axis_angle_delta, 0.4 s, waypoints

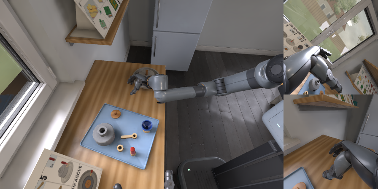R 598 -457 1017, 59 1 -81, 6 -100 3, 61, tips 16 7 124, 27 85 125, 6 85 125, -13 40 66. L 584 46 1273, 14 -99 4, -99 -14 -1, 96, tips 17 13 122, 29 -106 124, 6 -107 125, -18 -107 121. Camera 598 85 1653, -7 -60 -79, -100 10 1

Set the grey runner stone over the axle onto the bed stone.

right position: 7.9 12.5 0.1; rotation: 0.07 0.08 0.99 18.3; gripper: 6.1; thumb: 0.0 0.0 0.0; index: 0.0 0.0 0.0; middle: 0.0 0.0 0.0; ring: 0.0 0.1 -0.1
left position: 0.0 0.0 0.0
